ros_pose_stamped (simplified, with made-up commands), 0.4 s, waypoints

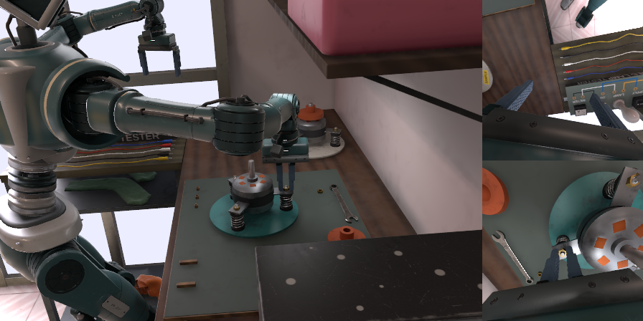R 436 -375 890, 0 -1 -100, -70 72 0, 15. L 473 204 1082, 0 0 -100, -45 89 0, 110. Base. Camera -297 -1071 1455, 58 69 -44, 74 -67 -6
right_pose: {position: {x: 0.4362, y: -0.3745, z: 0.8897}, orientation: {x: 0.376, y: -0.926, z: 0.003, w: 0.002}}
right_gripper: {position: 0.0150}
left_pose: {position: {x: 0.4734, y: 0.2037, z: 1.0822}, orientation: {x: -0.231, y: 0.973, z: 0.000, w: 0.001}}
left_gripper: {position: 0.1100}
base: {forward: 0.0000, left: 0.0000, turn_left: 0.000}

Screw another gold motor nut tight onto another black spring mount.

right_pose: {position: {x: 0.4361, y: -0.3743, z: 0.8901}, orientation: {x: 0.641, y: -0.767, z: 0.005, w: 0.002}}
right_gripper: {position: 0.0291}
left_pose: {position: {x: 0.4735, y: 0.2037, z: 1.0822}, orientation: {x: -0.231, y: 0.973, z: 0.000, w: 0.001}}
base: {forward: 0.0000, left: 0.0001, turn_left: 0.000}
